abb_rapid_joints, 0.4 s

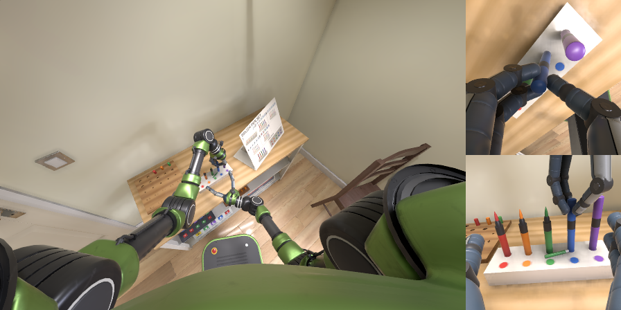R joints -17 -16 80 110 -56 -33, 457 9 132, 89 46 0, 46 -89 0, 126, tips 0 -75 145, 12 74 147, -12 74 147. L joints -18 24 73 35 -100 86, 567 8 136, 6 8 -100, -46 -88 -10, 3, tips 0 11 145, 12 -12 146, -12 -6 146. Torso joints 747. Base. Camera 102 -11 939, 54 -8 -84, -15 -99 0
T_ROB_R: MoveAbsJ [-16.8,-16.3,79.9,110.0,-55.6,-32.8], vmax, fine, tool0;
T_ROB_R: g_MoveTo 126.1;
T_ROB_R: Set_thumb [0.0,-74.9,145.4];
T_ROB_R: Set_index [11.5,74.2,146.6];
T_ROB_R: Set_middle [-11.5,73.8,146.7];
T_ROB_L: MoveAbsJ [-18.4,23.9,73.1,34.7,-100.0,85.8], vmax, fine, tool0;
T_ROB_L: g_MoveTo 2.7;
T_ROB_L: Set_thumb [0.0,10.8,144.5];
T_ROB_L: Set_index [11.5,-11.9,146.4];
T_ROB_L: Set_middle [-11.5,-6.1,145.6];
Set_torso [746.9];
Set_base [0.0,0.0,0.0];

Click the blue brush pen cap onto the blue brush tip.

T_ROB_R: MoveAbsJ [-16.8,-16.4,80.0,110.0,-55.6,-32.8], vmax, fine, tool0;
T_ROB_R: Set_thumb [0.0,-75.1,145.3];
T_ROB_R: Set_middle [-11.5,74.2,146.5];
T_ROB_L: MoveAbsJ [-18.3,23.8,72.9,34.7,-99.9,85.7], vmax, fine, tool0;
T_ROB_L: g_MoveTo 15.7;
T_ROB_L: Set_thumb [0.0,19.1,144.6];
T_ROB_L: Set_index [11.5,-18.6,146.2];
T_ROB_L: Set_middle [-11.5,-16.3,145.7];
Set_base [-0.1,-0.2,0.0];
